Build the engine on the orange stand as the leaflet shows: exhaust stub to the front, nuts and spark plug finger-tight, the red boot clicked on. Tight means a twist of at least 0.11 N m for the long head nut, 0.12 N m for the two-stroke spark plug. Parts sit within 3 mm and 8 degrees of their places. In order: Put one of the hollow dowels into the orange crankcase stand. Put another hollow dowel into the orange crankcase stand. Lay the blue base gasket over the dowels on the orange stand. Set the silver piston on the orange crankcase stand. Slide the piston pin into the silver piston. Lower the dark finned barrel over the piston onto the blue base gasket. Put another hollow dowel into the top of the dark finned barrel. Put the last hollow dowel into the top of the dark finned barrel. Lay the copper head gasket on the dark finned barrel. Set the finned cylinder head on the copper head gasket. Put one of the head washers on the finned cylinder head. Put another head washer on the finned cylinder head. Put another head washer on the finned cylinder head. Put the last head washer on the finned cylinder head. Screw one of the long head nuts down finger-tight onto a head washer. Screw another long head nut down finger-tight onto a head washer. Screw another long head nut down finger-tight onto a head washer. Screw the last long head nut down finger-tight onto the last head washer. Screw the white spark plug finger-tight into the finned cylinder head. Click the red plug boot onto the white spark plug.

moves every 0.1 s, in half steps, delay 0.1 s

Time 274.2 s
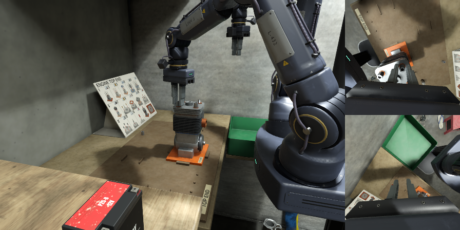C518 R578515527500600501544500410022e617455458 L505554447500600500420500560021e547467387

L502498499500386500500
L504498499500384500500e528498526
L503500497500384500500
L501500497500384500500
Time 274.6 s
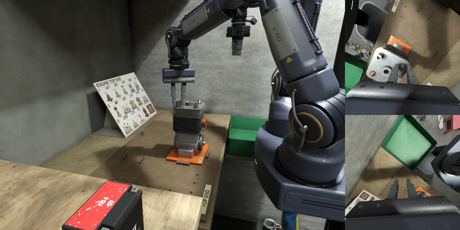C518 R578515527500600501544500410022e617455458 L505554447500600500403500478021e552466392

L501498497502384499500
L501498497500384500500e531502529
L501498497500386500500
L502498499500382500500
